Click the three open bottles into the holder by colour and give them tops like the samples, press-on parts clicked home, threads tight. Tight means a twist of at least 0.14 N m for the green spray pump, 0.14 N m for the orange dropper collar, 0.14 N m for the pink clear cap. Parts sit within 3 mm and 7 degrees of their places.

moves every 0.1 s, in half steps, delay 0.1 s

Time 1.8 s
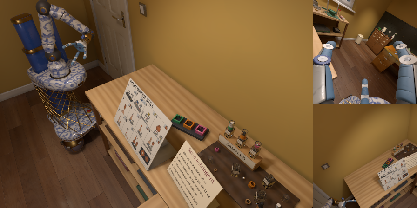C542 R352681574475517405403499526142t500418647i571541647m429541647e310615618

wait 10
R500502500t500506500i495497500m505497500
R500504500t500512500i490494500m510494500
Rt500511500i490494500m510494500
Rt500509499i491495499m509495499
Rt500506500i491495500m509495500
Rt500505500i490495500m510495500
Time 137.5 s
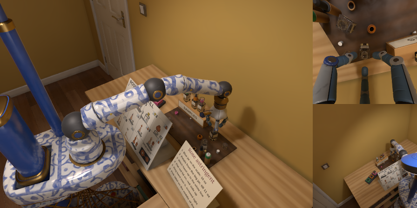C542 R568717441500600500523500597043t500470647i525515647m475515646e492635420

R498522498t500505500m504498500
R500516500t500505500i495497500m504498500
R500512500t500505500i495497500m504498500
R502508500t500505500i495497500m504498500
Rt500505500i495497500m504497500
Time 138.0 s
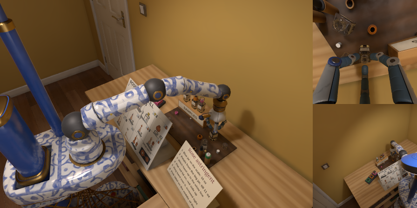C542 R568722441500600500523500597027t500479647i518510647m481511647e492636421

Rt500505500i495497500m504497500
Rt500505500i495497500m504497500
Rt500501500i499499499m504498500
Rt500502499i497498498m501500499
Rt500507497i491494495m508496496
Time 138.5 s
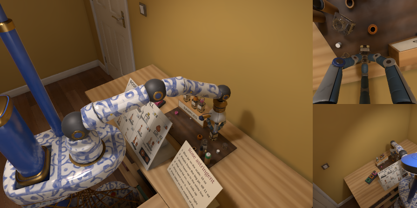C542 R568722441501600500523500597018t500483647i514509647m484509647e492636421

Rt500513494i484490491m514492492
Ri485491492m513492493
Rt500511495
Rm513492493
hold
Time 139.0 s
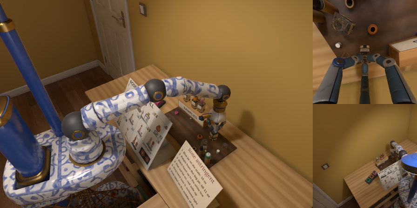C542 R568722441501600500523500597015t500485647i513507646m485508646e492636421

R498494500
R496470502500498500500
R490442508500496500500
R476420522500492500500
R459412539500490500500t500511494i486492492m514492492e462424523
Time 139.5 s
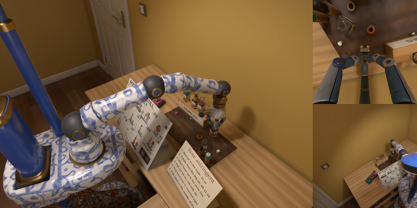C542 R566712443501600500520500598015t500485647i513507646m485508646e489628421

R441416557500488500500t500513494i484491491m516491491e451418531
R429430567500486502500t500514492i482490489m518490489e445426533
R421446573500486502500t500515493i481490489m519489489
R417456577500486502500
R415464579500486502500t500514493
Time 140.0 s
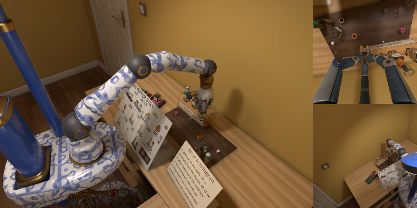C542 R548695460501600500509500600015t500485646i512507646m485509646e475609429

R415470579500486502500
R415478581500488502500
R413482583500488500500
R413486583500486500500
R413488583500486502500
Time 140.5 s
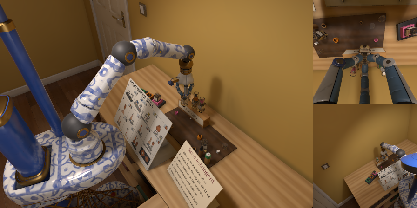C542 R525690482501600500497500600015t500485646i512507646m485509646e462600436

R413494583500488502500
R411498584500488500500
R411502584500486500500
R413508581500486502500
R415514581500486502500
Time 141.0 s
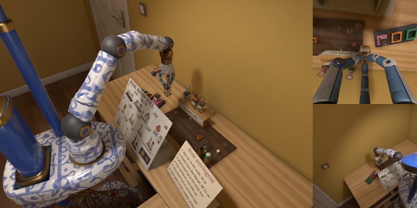C542 R502690503500600500485500599015t500485646i512507646m485509646e452600445

R415520581500486500500e463520543
R415528581502486500500m518488488
R419540577502486500500
R431558565500486500500
R445570553500486500500
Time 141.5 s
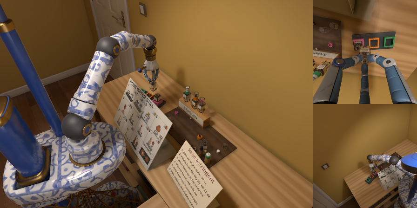C542 R481699523501600500472501596015t500485646i512507646m485508646e444608456

R467570535502490500500
R486556514502494500500
R496532502
hold
hold
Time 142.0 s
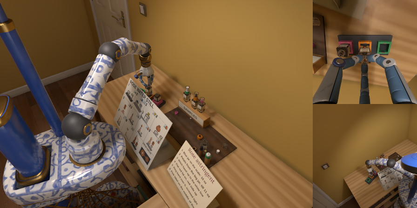C542 R477711528501600500467500594015t500485646i512507646m485508646e444614461

hold
hold
R500500500
hold
hold
Ri481491489m519490488
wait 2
R498510496
R496520494500502500500
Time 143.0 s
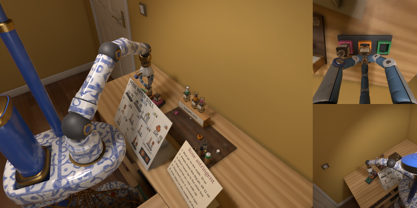C542 R476712528501600500467500595015t500485646i512508646m485508646e444614461

R498524496
R500522498
R500520500
R500518500
R500512500
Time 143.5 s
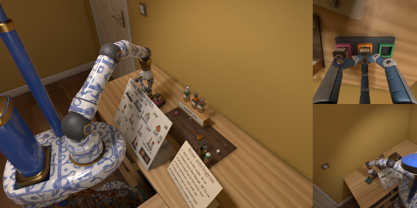C542 R476718527501600500468500595015t500485646i512508646m485508646e444617462

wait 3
Ri482490489m519489489
hold
R500506500
R500512500
R500518500
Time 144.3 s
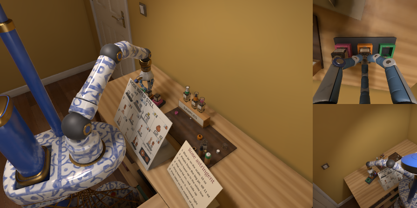C542 R476719527501600500468500595015t500485646i512508646m485509646e445617462

R500524498
R500530498
R500534498i482489489m519489489
hold
hold
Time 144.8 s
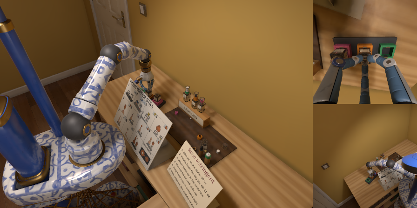C542 R476720527501600501468499595014t500486645i512508645m485509646e445618463

hold
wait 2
R500516498t500511495i485491492m515491492
R500502500t500509496i488492494m513492494
R500498500t500507497i489493495m511493495
R500498498t500507497i490494495m509494496
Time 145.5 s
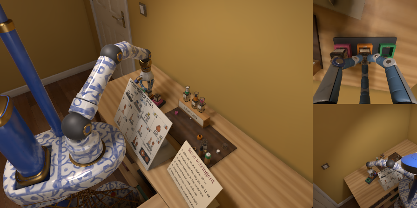C542 R476719527501600500468500595015t500485646i512507646m485509646e445618462

R500498498t500506497i491495495m509495496
R500496498t500506498i491495496m508495497
R500494498i492495496m508496497
R500492498t500505498
hold
